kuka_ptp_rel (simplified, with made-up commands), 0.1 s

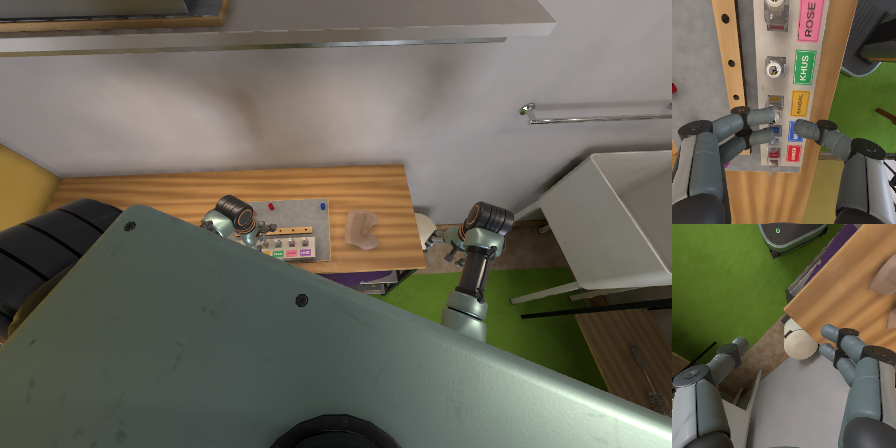R joints 7 -5 95 -5 -102 -72, 453 -206 163, 0 0 -100, 32 95 0, 80, tips 0 -49 146, 12 48 146, -12 48 146. L joints -26 33 106 30 -78 34, 281 379 93, 0 0 -100, -91 -42 0, 19, tips 0 19 129, 12 -17 130, -12 -17 130. Torso joints 923. Base. Head 22 64. Camera 109 24 865, 40 16 -90, 37 -93 0

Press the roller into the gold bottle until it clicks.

R: PTP_REL {A1 0.03, A2 -0.02, A3 -0.05, A4 -0.03, A5 0.01, A6 0.00}
R: GRIP(80.3)
L: PTP_REL {A1 0.10, A2 -0.30, A3 -0.40, A4 -0.20, A5 0.20, A6 -0.28}
L: GRIP(18.8)
